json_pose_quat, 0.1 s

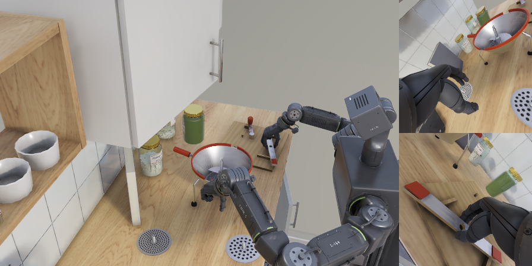R 332 -512 37, 0 0 -100, 99 13 0, 23, tips 13 17 105, 20 52 106, 5 52 106, -8 34 56, -18 33 50. L 533 98 241, 1 0 -100, -71 71 0, 50, tips 13 -8 105, 20 -70 105, 5 -71 105, -9 -34 56, -18 -33 50. Base. Camera 458 1158 1268, 10 -81 -58, -99 -12 0
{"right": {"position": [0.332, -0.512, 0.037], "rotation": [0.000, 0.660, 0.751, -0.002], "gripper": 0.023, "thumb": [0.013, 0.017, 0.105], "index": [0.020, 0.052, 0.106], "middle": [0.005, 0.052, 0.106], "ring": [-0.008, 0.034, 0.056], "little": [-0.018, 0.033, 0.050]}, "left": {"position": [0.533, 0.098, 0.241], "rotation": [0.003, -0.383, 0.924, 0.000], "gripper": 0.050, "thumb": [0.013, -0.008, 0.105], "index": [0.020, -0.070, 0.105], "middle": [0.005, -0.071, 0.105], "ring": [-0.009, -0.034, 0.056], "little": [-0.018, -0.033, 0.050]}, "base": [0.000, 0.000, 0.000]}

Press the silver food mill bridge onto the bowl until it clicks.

{"right": {"gripper": 0.007, "thumb": [0.013, 0.022, 0.104], "index": [0.019, 0.050, 0.105], "middle": [0.005, 0.049, 0.104], "ring": [-0.008, 0.034, 0.055], "little": [-0.017, 0.033, 0.050]}, "left": {"position": [0.533, 0.097, 0.242], "thumb": [0.013, -0.007, 0.104]}}
